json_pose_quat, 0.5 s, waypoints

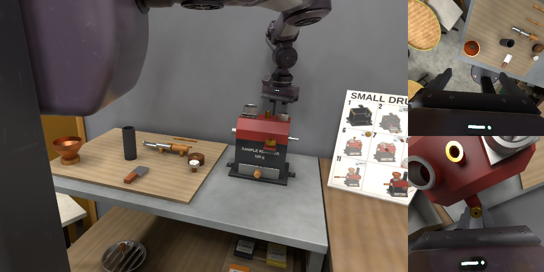R 588 -445 149, 1 1 -100, 57 82 1, 25. L 462 212 352, 0 0 -100, 0 -100 0, 110. Base. Camera -337 -254 439, 93 5 -36, 6 -100 2
{"right": {"position": [0.588, -0.445, 0.149], "rotation": [0.002, 0.300, 0.954, 0.004], "gripper": 0.025}, "left": {"position": [0.462, 0.212, 0.352], "rotation": [0.000, -1.000, 0.000, 0.001], "gripper": 0.110}, "base": [0.000, 0.000, 0.000]}

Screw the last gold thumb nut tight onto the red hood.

{"right": {"position": [0.586, -0.446, 0.146], "rotation": [-0.003, 0.341, 0.940, 0.004], "gripper": 0.040}, "left": {"position": [0.462, 0.211, 0.353]}}
